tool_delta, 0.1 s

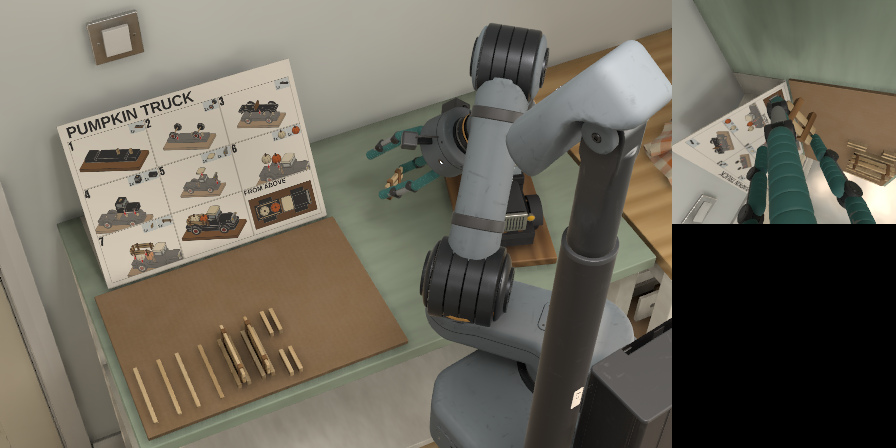R 57 1335 1358, -60 71 35, 62 70 -36, 65. Base. Camera 1519, -2 73 68, 100 2 0

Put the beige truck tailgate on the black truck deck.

R558498491500514513485 B500500500
